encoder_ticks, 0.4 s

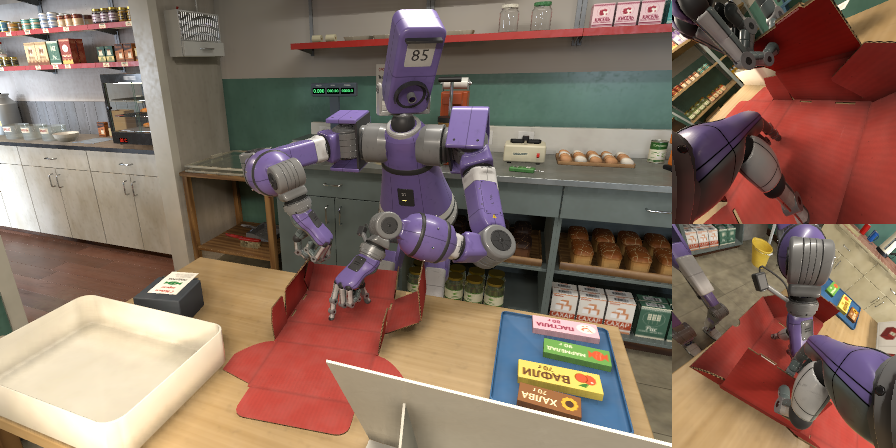R joints 112 37 -78 89 96 -85 -46, 520 -118 127, 4 -32 -95, -12 94 -32, 0, tips 18 36 107, 19 51 108, 6 46 63, -10 43 56. L joints 70 21 -56 108 26 -79 35, 506 -18 12, 1 -1 -100, -89 46 -1, 72, tips 15 13 123, 15 -104 124, 6 -43 74, -10 -40 66. Torso joints 381. Base. Camera 1382 333 580, -86 -37 -34, -39 92 -3
3321,2467,1163,3063,3145,1086,1526,0,18,36,107,19,51,108,6,46,63,-10,43,56,2845,2292,1415,3276,2341,1149,2442,72,15,13,123,15,-104,124,6,-43,74,-10,-40,66,381,0,0,2048

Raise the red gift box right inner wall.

3311,2492,1179,3051,3164,1087,1489,0,18,35,107,19,52,108,6,45,63,-10,42,56,2831,2296,1407,3263,2331,1170,2439,57,17,-8,127,17,-91,127,6,-43,74,-10,-40,65,381,0,0,2048
